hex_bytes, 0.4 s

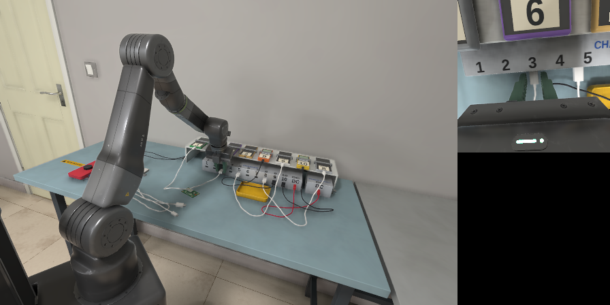R -9 467 883, 10 95 28, 94 0 -33, 25. Base. Camera 505, 2 40 92, 100 -5 0

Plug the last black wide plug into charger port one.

7E9801777800800800C6B800800800
